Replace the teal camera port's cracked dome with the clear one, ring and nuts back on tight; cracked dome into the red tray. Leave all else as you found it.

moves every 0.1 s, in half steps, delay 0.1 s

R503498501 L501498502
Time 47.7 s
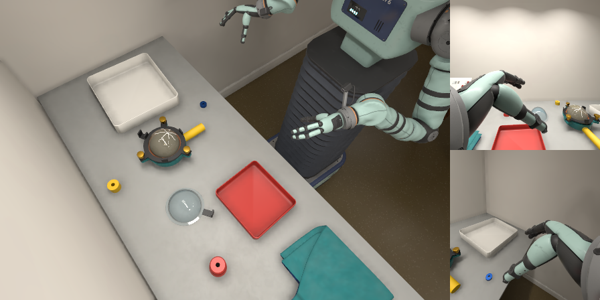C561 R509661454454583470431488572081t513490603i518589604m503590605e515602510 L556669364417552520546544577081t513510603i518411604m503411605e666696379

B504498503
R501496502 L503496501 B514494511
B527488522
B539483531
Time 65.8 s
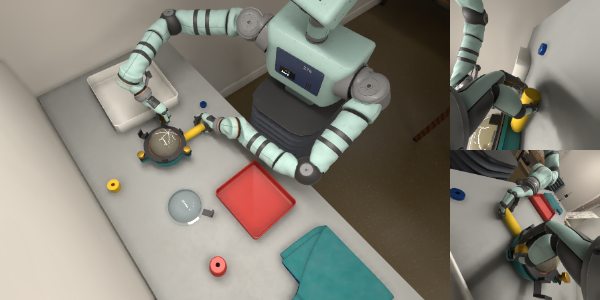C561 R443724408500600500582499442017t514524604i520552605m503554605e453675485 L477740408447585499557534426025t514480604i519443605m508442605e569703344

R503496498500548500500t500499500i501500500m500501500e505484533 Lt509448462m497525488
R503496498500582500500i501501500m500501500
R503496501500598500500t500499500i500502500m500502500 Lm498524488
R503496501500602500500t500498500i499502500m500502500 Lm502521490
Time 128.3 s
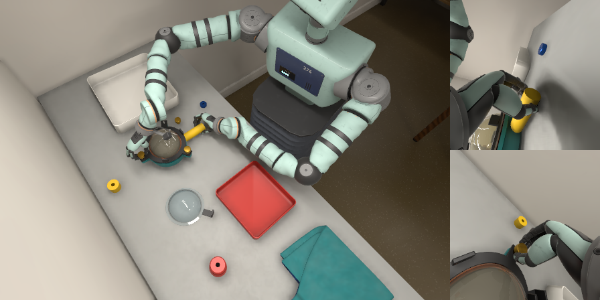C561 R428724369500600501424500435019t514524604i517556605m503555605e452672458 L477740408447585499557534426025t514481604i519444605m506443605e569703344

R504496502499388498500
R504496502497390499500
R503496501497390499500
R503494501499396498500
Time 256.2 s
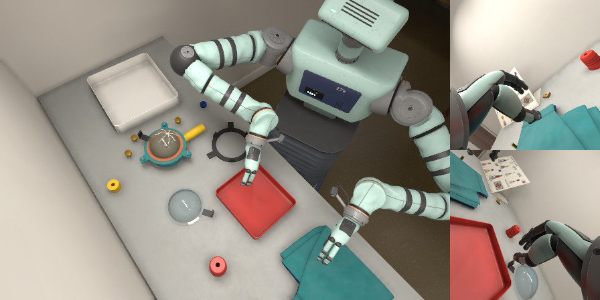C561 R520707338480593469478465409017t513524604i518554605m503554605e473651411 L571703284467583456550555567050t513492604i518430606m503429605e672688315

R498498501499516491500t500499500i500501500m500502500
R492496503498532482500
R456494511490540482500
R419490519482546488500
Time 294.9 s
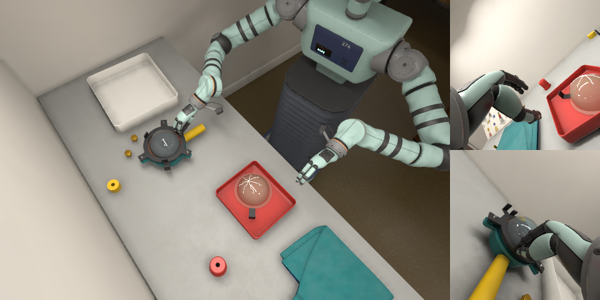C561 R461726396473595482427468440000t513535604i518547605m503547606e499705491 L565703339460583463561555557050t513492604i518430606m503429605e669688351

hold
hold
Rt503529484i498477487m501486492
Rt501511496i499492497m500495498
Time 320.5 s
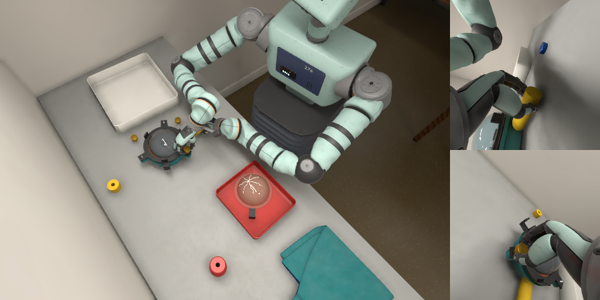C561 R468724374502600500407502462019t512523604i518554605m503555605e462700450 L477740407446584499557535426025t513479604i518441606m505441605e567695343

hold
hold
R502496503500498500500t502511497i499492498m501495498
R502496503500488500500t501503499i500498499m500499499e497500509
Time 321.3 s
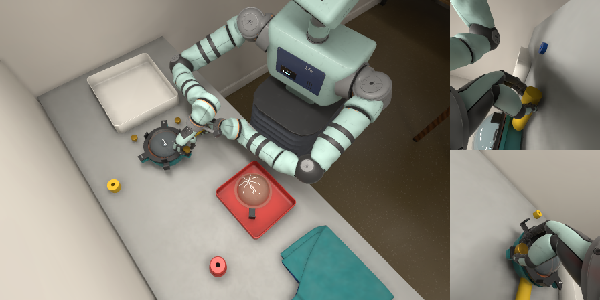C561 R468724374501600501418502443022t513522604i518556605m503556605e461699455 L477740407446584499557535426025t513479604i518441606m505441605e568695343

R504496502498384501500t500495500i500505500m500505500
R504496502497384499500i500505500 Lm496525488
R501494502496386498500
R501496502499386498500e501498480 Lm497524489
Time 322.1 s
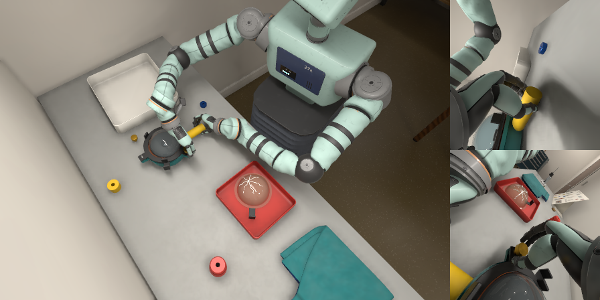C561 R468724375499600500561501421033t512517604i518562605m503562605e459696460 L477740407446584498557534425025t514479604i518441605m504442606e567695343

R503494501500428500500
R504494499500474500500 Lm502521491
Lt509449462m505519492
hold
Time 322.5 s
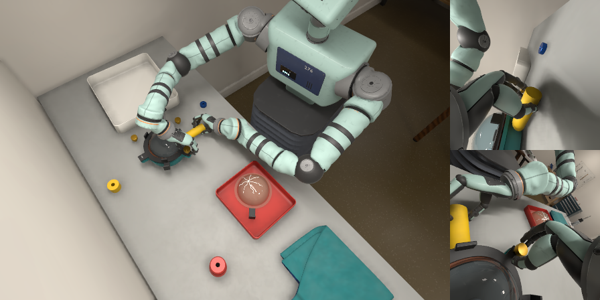C561 R468724375500600499597499474033t512516604i518562605m503562605e460692448 L477740407446584499556535425025t514479604i518441605m500442605e567695343

Rt500502500i500497500m500497500 Lm502521491
Rt500505500i500495500m500494500
R504496502i500495500
Rt500505500i500495500m500494500 Lm500523490
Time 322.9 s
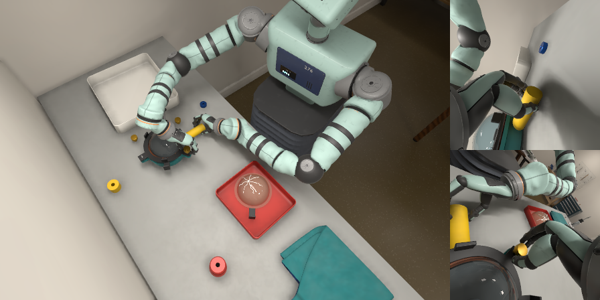C561 R468723375500600499597499474027t512519604i518559605m503558606e460692448 L477740407446584498557535425025t515479604i519441606m505442606e567695343

Rt500504500i500494500m500494500
Rt500499500i500495500m500494500
Rt501502499i500498499m500499499 Lm496524489
R501498502501498502500t501509498i500495498m501498498
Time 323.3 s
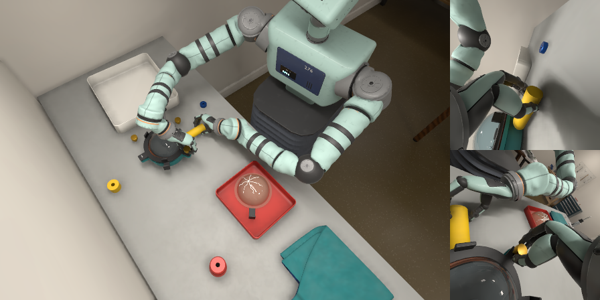C561 R468723375501600499597499474022t512520605i518555606m503553606e460692448 L477739407446584498557535426025t516480604i520442605m508442605e568695343

R501498502501504502500t502516496i499492497m501497498
R503498501500544500500t501517496i499490497m501495498e499522530
R504498502500590500500m500494498
R502498503500612500500
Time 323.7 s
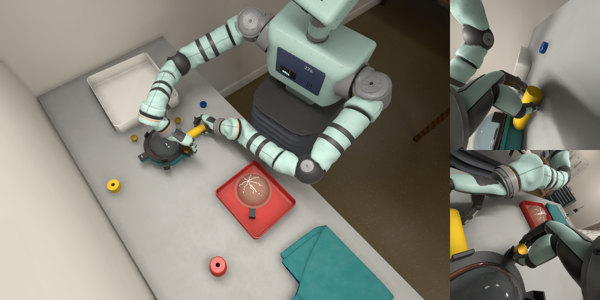C561 R468724375500600500588500453019t512523604i518554605m504554605e459693451 L477739407446584498557535426025t516480604i520442605m508442605e567695343

R501498502500616500500e495522571
R503498501499616498500t503515496i500490497m500493498
R503498501497616499500e499506534
R503498501498616501500
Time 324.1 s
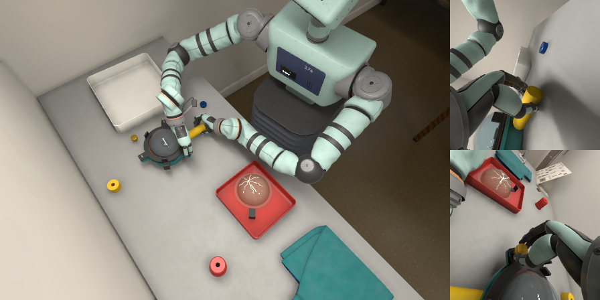C561 R469724375500600501520501402019t512523604i518554605m503555605e458697467 L477740407446584498557535426025t516480604i520442605m508442605e568695343

R503498501500616500500
R502498499500616500500e508504451 Li495538478
R502498499500618500500
R503498501501616502500
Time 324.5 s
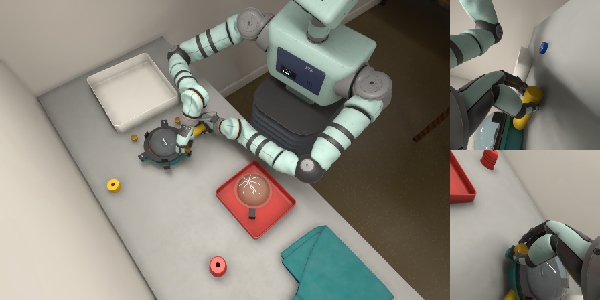C561 R468724375502600500437501422019t512523604i519554605m503554606e458697464 L477739407446584498557535426025t516480604i520442606m508442605e567695343

R504498499501610502500e512470412
R502496499501572504500
R502496499501528504500
hold
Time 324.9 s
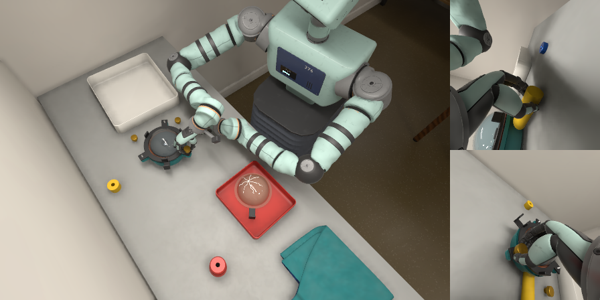C561 R468724375500600499403500475019t512523604i519554605m503554606e460693448 L477739407446584498557535426025t516480604i521442605m508442605e567695343

hold
R503496501500498500500t502513496i499491497m501494497
R503498501500486500500t501505499i499496499m500498499
R504498502502446499500t500499500i500501500m500501500
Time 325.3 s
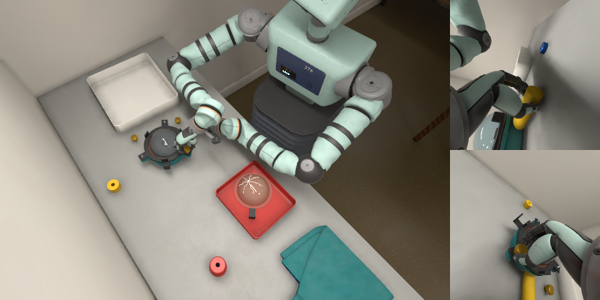C561 R468724375500600499403500474019t512523604i518554605m503554606e460692448 L477739407446584498557535426025t516480604i521442605m508442605e568695343

R504498502502408499500t500499500
R504498502500388500500t499498500i500502500m500502500
R502498503498384501500t499498500i500502500m500502500
R501496502497384499500t500496500i500504500m500505500
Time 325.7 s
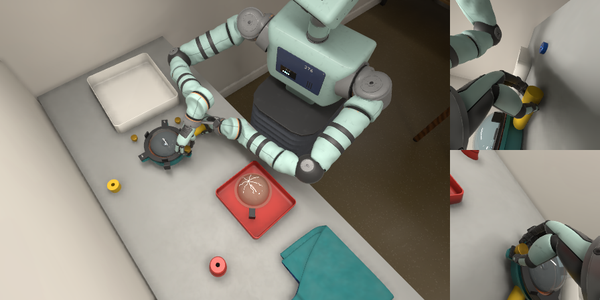C561 R469724375501600502442502419023t512521604i518557605m502556606e459697460 L477739407446584498557535426025t516480604i521442606m508442605e568695343

R501496502497384499500t500496500i500505500m501506500
R501496502497384499500
R501496502499384498500m501502499
R500496500499384498500e506500452
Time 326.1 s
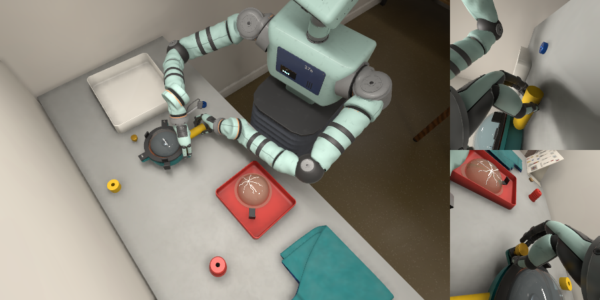C561 R469724375499600501525501403032t512517604i518562605m503562606e457696468 L477739407446584498557535426025t516480604i521442606m508442605e568695343

R500496500498384497500
R503496501499386498500t501500500
R503494501500392500500 Li494537479m496525488
R503494501500432500500
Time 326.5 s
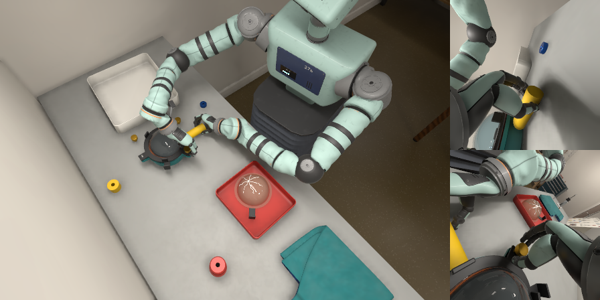C561 R468724375500600500585500447033t512517604i518562605m504562605e458694456 L477739407446584498557535426025t516480604i521442605m508442605e568695343

R502494499500476500500i499500500
Lm500522491
hold
R503498501
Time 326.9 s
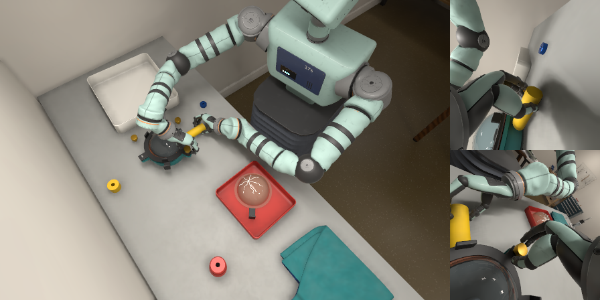C561 R468724375500600499597500475033t513517604i517562605m504562605e459691448 L477740407446584498557535425025t515480604i520442606m505442606e567695343

Li495538478m498523489
R503498501
hold
R503498501 Lm495525488
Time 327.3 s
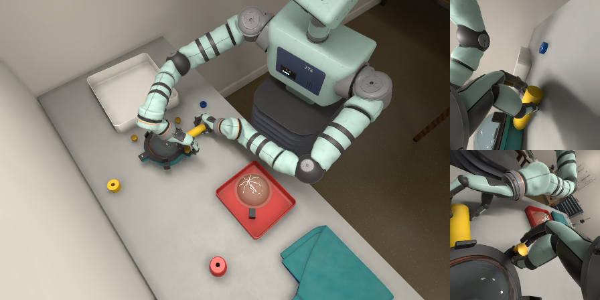C561 R468724375500600500597500475033t513517604i517562605m504562605e459691448 L477739407446584498557535426025t516480604i521442605m509442605e568695343

hold
hold
Lm499522490
R501498502t500505500i500495500m500496500
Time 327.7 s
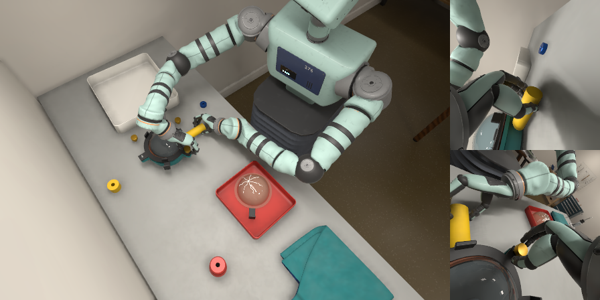C561 R468724375500600500597500475033t513517604i517562605m504562605e459691448 L477740407446584499557535425025t515480604i520442605m503442606e568695343

R501496504 Lm502520492
Ri500495500m500496500 Lm505517494
Rt500504500i500495500m500496500
Rt500504500i500495500m500496500 Lm503520492
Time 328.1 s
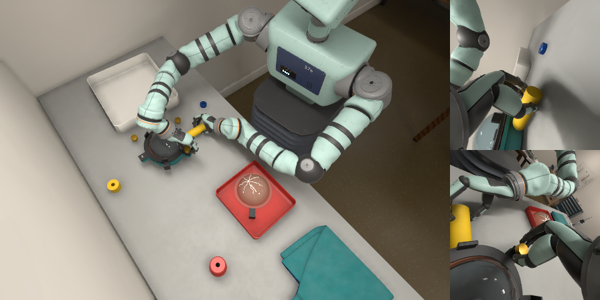C561 R468724376500600500597500475024t513521604i517558605m504558605e459691449 L477740407446584498556535425025t515479604i520441606m501442606e567695343

Rt500499500i500499500m500496500
Rt500502499i500497499m500500499
Rt500509498i500493498m500499499
R503498501500526500500t501516496i500490497m500497499
R503498501500574500500t501516496i500489497m500495499 Lm501521491
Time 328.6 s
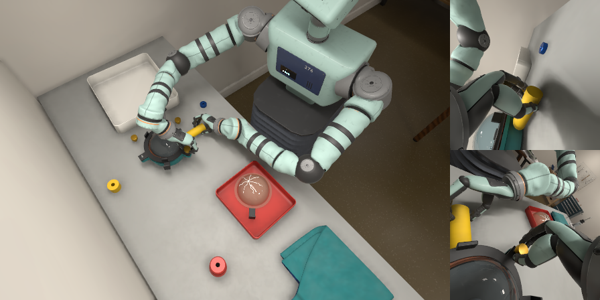C561 R468724376500600500596500472021t513523604i518555605m503556605e459691449 L477740407446584499557535425025t515479604i520441606m503442606e568695343

R503498501500606500500i499489497e492530576
R503498501500614500500t502516495m500494498
R503498501500616500500t503515495e495510564 Lm504520492
R502498499500616500500i499488496
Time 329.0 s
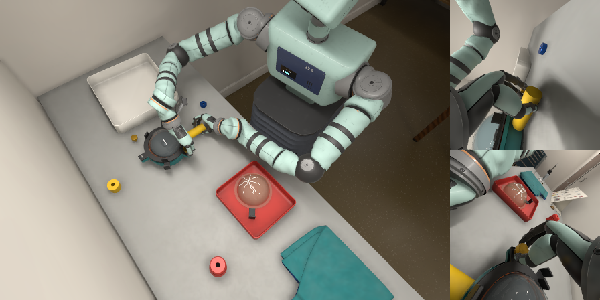C561 R469724376500600501549501413019t512524604i518555606m503556605e457695463 L477740407446584499557535425025t514479604i519442606m499442606e568695343

R502498499500616500500e499500520
R503498501498616501500
R501498502498618501500 Lt507449463i496539477
R500498500500618500500
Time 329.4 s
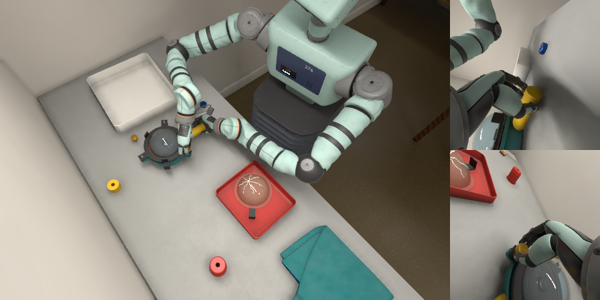C561 R469724375501600501464501407019t513525604i518555606m503556605e457695468 L477740407446584499557535425025t515479604i520441606m501442606e568695343

R500498500501618502500
R500498500501618502500
R500496500502590503500 Lm503521491
R501496502502542503500
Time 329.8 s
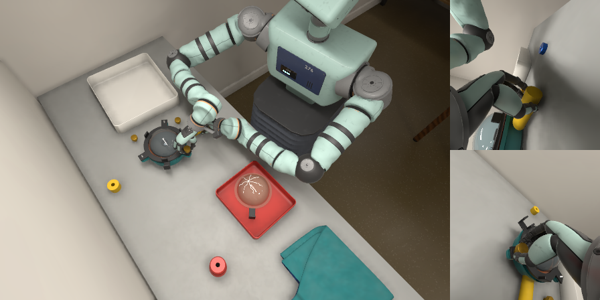C561 R468724375502600499406501467019t514524604i518555605m503556605e459693452 L477740407446584499557535425025t515479604i519441606m501442606e567695343

hold
hold
R501496502501500502500
hold
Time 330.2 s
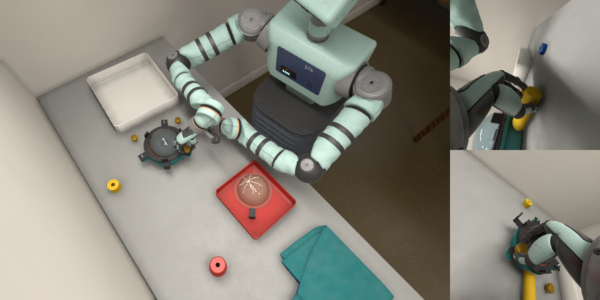C561 R468724375501600499403500477019t514524604i518555605m503555605e460690448 L477740408446584499556535425025t514479604i519441606m499442606e567695343

hold
R501498502501496502500t500508498i500494498m500498499 Lt507449464
R501498502502486499500t501500500i500499500m500499500
R504498502502446499500t500499500i500501500m500501500 Lt507449463m505522490
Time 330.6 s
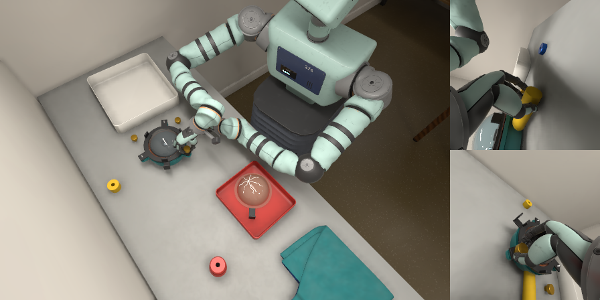C561 R468724375500600499403500475019t514524604i518555605m503556605e460690448 L477740407446584499556535425025t514479604i519441606m499442606e567695343

R504498502500406500500t500498500i500502500m500502500
R504498502500386500500t499498500i500502500m500503500
R504496502498382501500t499497500i500502500m500503500
R501496502498382501500t499495500i500504500m500505500
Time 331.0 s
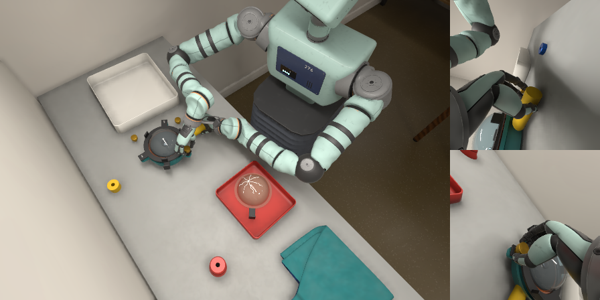C561 R469724375501600501441502419025t514522604i518559606m503559605e458696461 L477740408446584499556535425025t513479604i519442605m499442606e568695343

R500496500498382501500m501504500e496502537
R500496500497382499500t499497500m501502500
R500496500496384498500
R499494498497384499500i500500499m500499500e504500453
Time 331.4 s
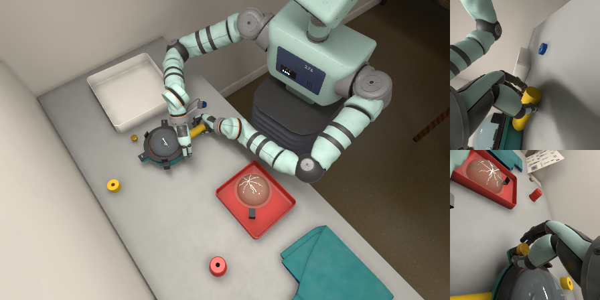C561 R469724376500600501525501403033t513517604i518562606m504563605e457695469 L478740408446584499556535425025t513479604i519441605m499442606e568695343

R500496500499384498500 Lt506449463i497540476m506523489
R502496499499382498500
R502494499497390499500
R503496498498432501500
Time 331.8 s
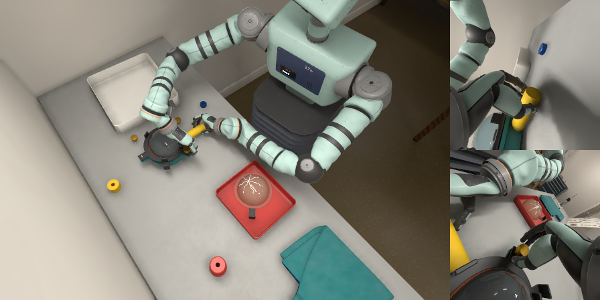C561 R468724376500600500590500456032t513517604i518562605m503562605e458693456 L478740408446584499556535425025t512480604i518442605m497442605e567695343

R503496498500474500500
hold
Lt507449464m506524488
hold
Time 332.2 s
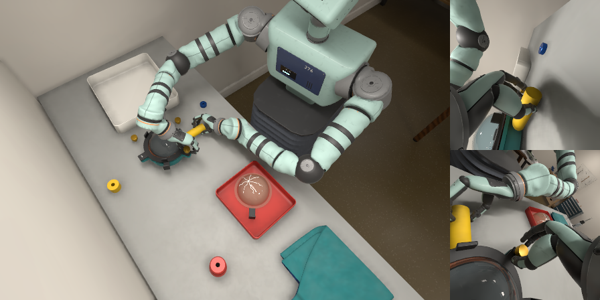C561 R468724376501600500597499476032t513517604i518562605m503562605e459690449 L477740407446584499557535425025t512480604i518442605m498442605e568695343

hold
R500496500t500504500i500496500m500495500 Lm500522491
R498496501
Rt500504500m500495500
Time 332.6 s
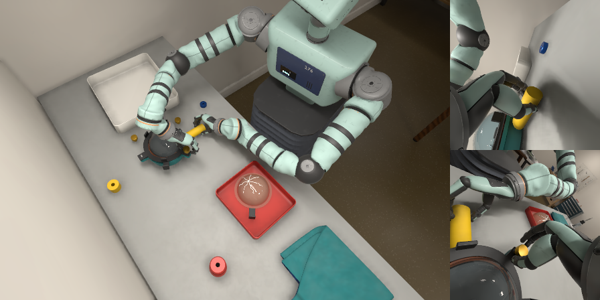C561 R468724375501600500597499476029t513519604i518561605m503560605e459690448 L477740407446584499557535426025t513480604i519442605m507442605e568696343

Rt500503500i500497500m500495500
Rt500501500i500497500m500495500
Rt500498500m500495500
Ri500497501m500501500
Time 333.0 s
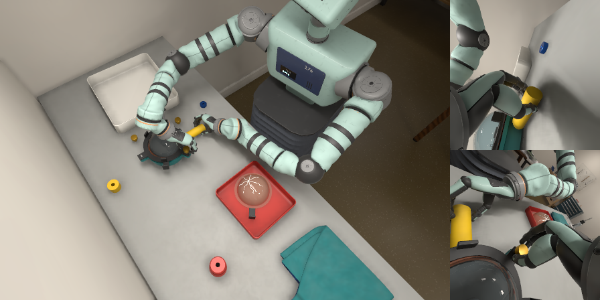C561 R468724375501600500597499476023t513520604i518557605m503555606e459690448 L477740407446584499557535426025t513480604i519442605m507442606e568696343

R501498502500508500500i500497500
R501498502501550502500i500496500
R503498501501594502500i500495500e491528572
R504496502500614500500
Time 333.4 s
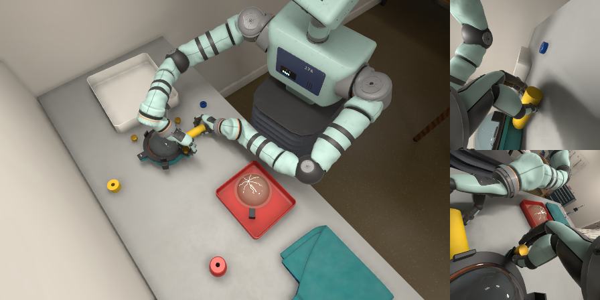C561 R468724375500600501587501451024t513519604i518553605m503556605e458691452 L477740407446584499557535426025t513480604i519442605m507442606e568696343

R501496502497618499500t500506499i499498499m500497499
R500496500497616499500t501512497i499495497m500495498e495506557 Lt508449464
R502498499498616501500t501517496i499492496m500493497
R503498501500618500500t501513497e501502504
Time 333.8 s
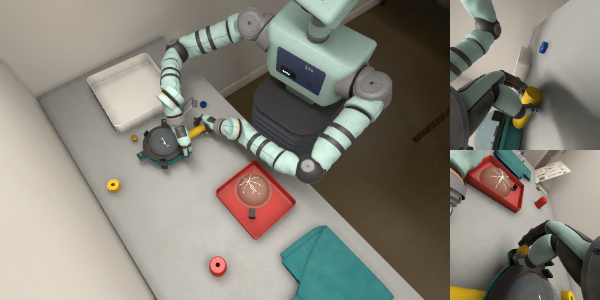C561 R468724375500600501519501402018t513524603i518551605m503557605e457694468 L477740407446584499557535426025t512480604i519442605m508442606e568696343

R501496502497618499500i499492497m500492497
R499496503498618501500m501490497
R499498503500618500500t499508497
R499500503501620502500i499491497
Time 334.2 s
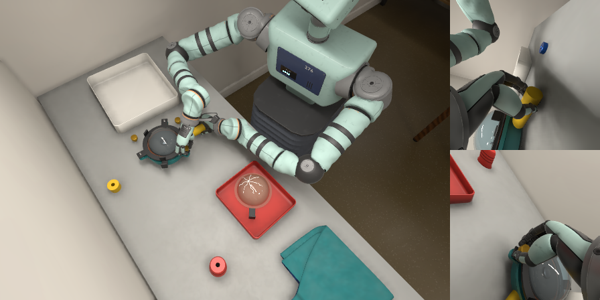C561 R468724375501600500444501417015t514527603i518551604m503558605e457694464 L477740407446584499557535426025t513480604i519442605m508441606e568695343

R501498504501610502500t499507498
R501498504501568504500
R502498506
hold
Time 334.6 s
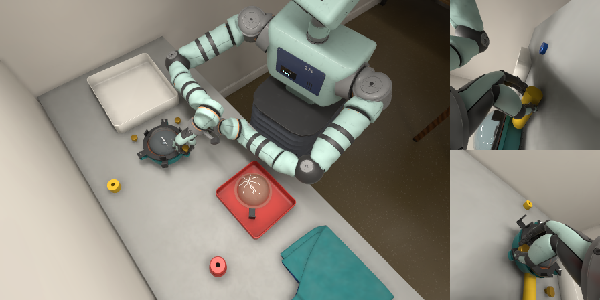C561 R467724374500600499403500477015t515527603i518551604m504557605e459690448 L477740407446584499557535426025t513480604i519442605m508441606e567696343

hold
R503500505502498499500t498507498i500494498m500493498
R505500504502486499500t499502499i500498499m500498499 Lt508449463m496523489
R505500504502448499500t500499500i500501500m500501500
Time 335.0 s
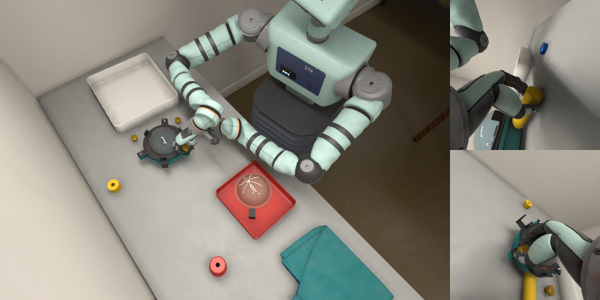C561 R468724374500600499403500475015t515526603i518551604m504557605e459690448 L477740407446584499557535426025t513480604i519442605m508441606e568696343

R505498507500406500500i499501500m500501500
R502496506498388501500t499498500i499501500m500501500
R502498503498384501500t499497500i500500499m500502500
R503498501498382501500t499495500i500504499m500504499
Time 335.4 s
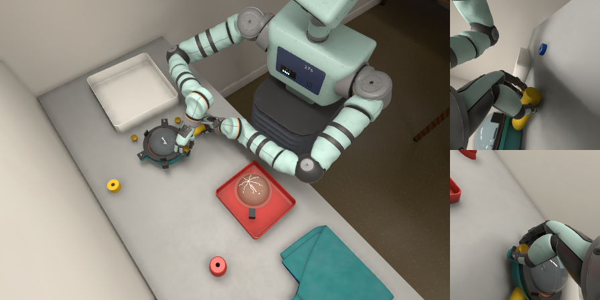C561 R468724375501600501432501426020t516525603i518555605m504559606e458695461 L478740408446584499556535425025t512480604i518442605m499442605e567695343

R501496502497382499500t498493501i500506500m500503500e496500537
R500496500499384498500t498494501i500507501
R500496500499384498500i500504501
R500496500499384498500e506502452
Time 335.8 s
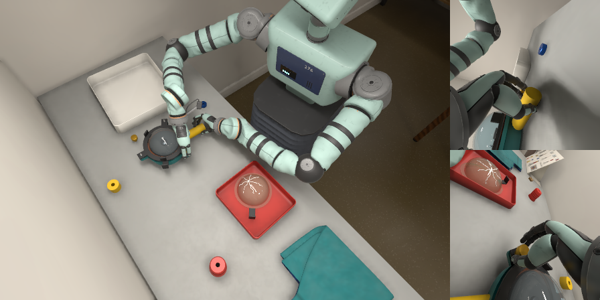C561 R468724375500600501525501403032t514518604i518561605m504562606e457694469 L478740408446584499556535425025t512480604i518442605m499442605e567695343

R500496500499382498500
R502494499499382498500t499500500
R503494498499390498500
R503494498499432498500
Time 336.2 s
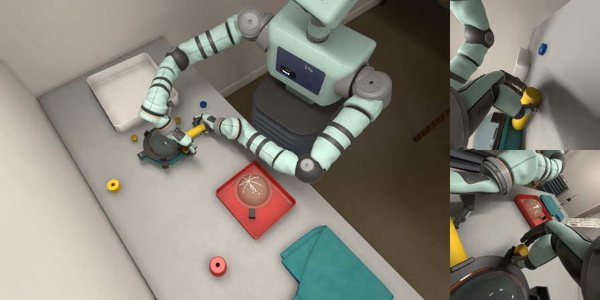C561 R468724375500600500590500457033t513517604i518562605m504562606e458692455 L478740408446584499556535425025t512480604i518442605m499442605e567695343

R503496501500476500500
hold
R503496501 Lt510449463i499539476m505524489
hold
